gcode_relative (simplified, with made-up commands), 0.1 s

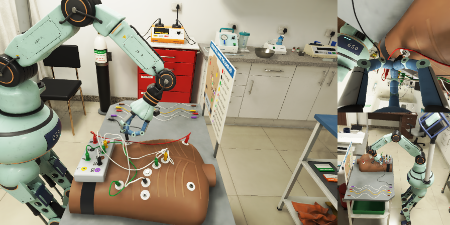R 418 -130 127, -55 -21 -81, 28 -96 6, 0, tips 0 -8 133, 6 3 131, -7 6 133. Base. Camera 538 -828 631, 5 86 -50, 100 -2 6

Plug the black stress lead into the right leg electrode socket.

G91 G1 X-0.2 Y0.1 Z-0.3
